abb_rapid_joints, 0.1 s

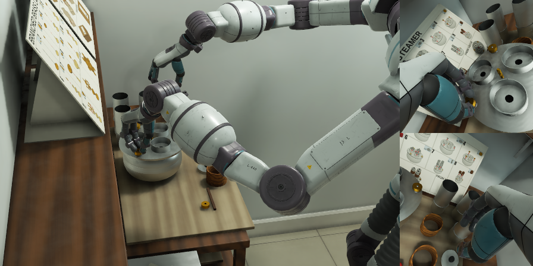R joints 72 51 -61 98 48 -67 42, 781 -269 205, -1 0 -100, 100 6 -1, 32, tips 21 31 153, 34 84 155, 9 84 154. L joints 61 23 -42 86 40 -72 8, 819 60 163, 1 2 -100, -87 50 0, 8, tips 22 -43 153, 34 -74 155, 9 -69 152. Torso joints 540. Base. Camera 452 1608 1174, 10 -85 -52, -99 -12 1
T_ROB_R: MoveAbsJ [71.7,50.6,-61.2,97.8,47.7,-67.4,41.5], vmax, fine, tool0;
T_ROB_R: g_MoveTo 32.1;
T_ROB_R: Set_thumb [20.9,31.5,153.3];
T_ROB_R: Set_index [33.6,84.0,154.9];
T_ROB_R: Set_middle [9.1,84.0,154.2];
T_ROB_L: MoveAbsJ [60.7,22.9,-42.1,85.6,40.5,-72.3,8.0], vmax, fine, tool0;
T_ROB_L: g_MoveTo 7.9;
T_ROB_L: Set_thumb [21.6,-42.9,153.4];
T_ROB_L: Set_index [34.1,-73.8,154.8];
T_ROB_L: Set_middle [8.9,-68.7,152.2];
Set_torso [539.6];
Set_base [0.0,0.0,0.0];

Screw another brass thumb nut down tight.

T_ROB_R: MoveAbsJ [71.9,50.6,-61.1,97.7,47.8,-67.4,41.4], vmax, fine, tool0;
T_ROB_R: Set_thumb [21.0,31.3,153.4];
T_ROB_R: Set_index [33.6,83.7,154.9];
T_ROB_R: Set_middle [9.1,84.1,154.2];
T_ROB_L: MoveAbsJ [64.2,23.4,-42.6,77.6,60.9,-70.9,-22.0], vmax, fine, tool0;
T_ROB_L: g_MoveTo 11.7;
T_ROB_L: Set_thumb [21.6,-43.0,153.4];
T_ROB_L: Set_index [33.7,-73.3,155.1];
T_ROB_L: Set_middle [9.9,-77.7,157.2];
Set_base [-0.1,0.1,0.0];
